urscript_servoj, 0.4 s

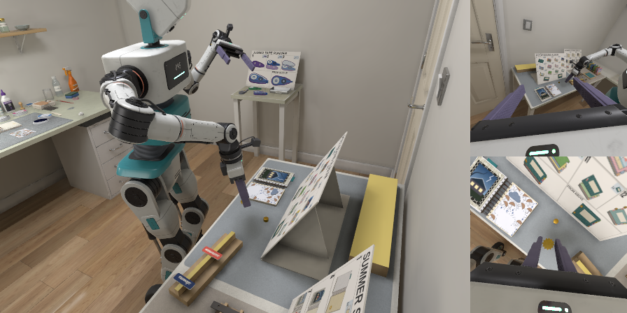R joints 95 56 -121 117 -110 57 50, 430 -242 87, 20 6 -98, 29 -96 0, 33. L joints -21 47 68 129 -55 89 -8, 314 314 416, 55 -76 -36, -66 -65 37, 128. Torso joints 389. Base. Camera 605 -1027 704, -22 85 -49, 97 22 -6
servoj([1.6523, 0.9781, -2.1036, 2.0445, -1.9280, 1.0002, 0.8797]) # right
rq_move(189) # right
servoj([-0.3599, 0.8131, 1.1868, 2.2518, -0.9678, 1.5485, -0.1346]) # left
rq_move(0) # left
set_torso([0.389])
set_base([0.000, 0.000, 0.0000])

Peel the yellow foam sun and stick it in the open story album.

servoj([1.6396, 0.8900, -2.0837, 1.9839, -1.8501, 0.9543, 0.5771]) # right
rq_move(198) # right
